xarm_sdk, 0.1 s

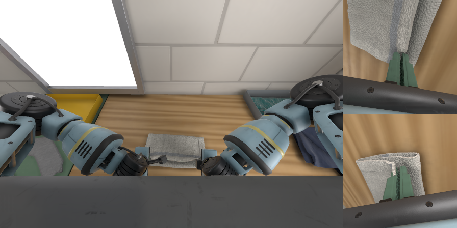R 306 -141 837, 42 -4 -91, -90 5 -43, 3. L 315 108 837, 42 -2 -91, -91 5 -42, 3. Base. Head 0 52. Camera 155 0 1371, 62 0 -79, 0 -100 0
right.set_servo_cartesian([305.8, -140.7, 837.3, -154.8, -0.6, -93.7])
right.set_gripper_position(21)
left.set_servo_cartesian([315.2, 108.2, 836.6, -155.1, 0.1, -93.2])
left.set_gripper_position(27)
base.move(0.0, 0.0, 0.0)
head.move(0.0, 52.0)

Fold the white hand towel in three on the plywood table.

right.set_servo_cartesian([306.3, -141.2, 837.8, -154.8, -0.6, -93.7])
right.set_gripper_position(98)
left.set_servo_cartesian([315.7, 108.2, 836.6, -155.1, 0.2, -93.2])
left.set_gripper_position(65)
base.move(-0.1, 0.0, 0.0)
head.move(0.1, 51.9)
